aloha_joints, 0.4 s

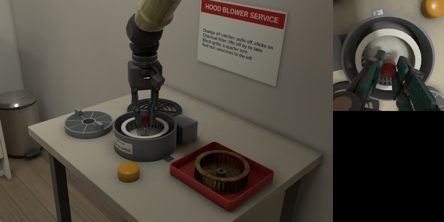R joints 103 29 39 100 96 44 -162, 716 -173 91, 0 0 -100, -71 71 0, 24. Torso joints 797. Camera 3 -684 532, 76 47 -44, 54 -84 2
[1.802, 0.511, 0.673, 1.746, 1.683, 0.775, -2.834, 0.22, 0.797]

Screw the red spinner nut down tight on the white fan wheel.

[1.784, 0.506, 0.671, 1.732, 1.676, 0.765, -2.839, 0.12, 0.797]
